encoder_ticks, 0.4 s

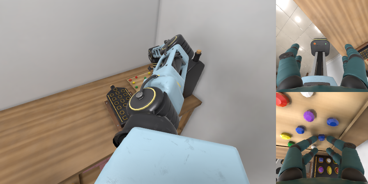R joints 60 107 -107 53 -63 80 -119, 45 -722 30, -32 20 -93, -53 -85 0, 23, tips 18 -20 131, 19 19 131, -19 19 131, -19 -19 131. L joints 127 3 -99 68 -54 98 -26, 445 -37 347, 0 0 -100, 0 -100 0, 112, tips 19 66 131, 19 -66 131, -19 -66 131, -19 66 131. Torso joints 601. Base. Head -77 44. Camera 70 -82 564, 15 -70 -70, -98 -22 0
2729,3263,826,2654,1327,2954,692,23,18,-20,131,19,19,131,-19,19,131,-19,-19,131,3490,2085,920,2820,1439,3162,1754,112,19,66,131,19,-66,131,-19,-66,131,-19,66,131,601,0,0,2048,1167,2553

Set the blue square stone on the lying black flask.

2730,3259,822,2650,1330,2953,690,13,18,-14,131,19,14,131,-19,13,131,-19,-13,131,3490,2083,920,2817,1439,3163,1753,112,19,66,131,19,-66,131,-19,-66,131,-19,66,131,601,0,0,2048,1168,2554
